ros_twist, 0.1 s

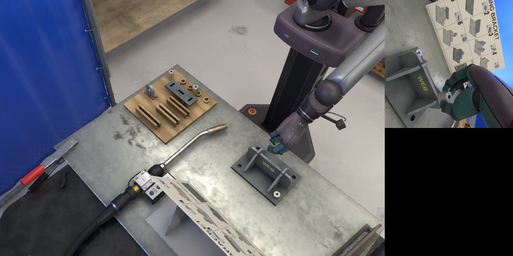R 477 191 147, 13 -43 -89, 96 29 0, 17, tips 15 31 124, 23 62 125, 6 62 125, -10 43 56, -22 42 51. Base. Camera 1091 375 1072, -42 -37 -83, -70 71 3

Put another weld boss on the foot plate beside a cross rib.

twist: {linear: {x: -0.056, y: 0.206, z: -0.094}, angular: {x: 0.03, y: 0.00, z: 0.45}}
gripper: {position: 0.002}
thumb: {thumb_x: 0.000, thumb_y: 0.000, thumb_z: 0.000}
index: {index_x: 0.000, index_y: 0.000, index_z: 0.000}
middle: {middle_x: 0.000, middle_y: 0.000, middle_z: 0.000}
ring: {ring_x: 0.000, ring_y: 0.000, ring_z: 0.000}
little: {little_x: 0.000, little_y: 0.000, little_z: 0.000}
cmd_vel: {linear: {x: 0.000, y: 0.000}, angular: {z: 0.00}}
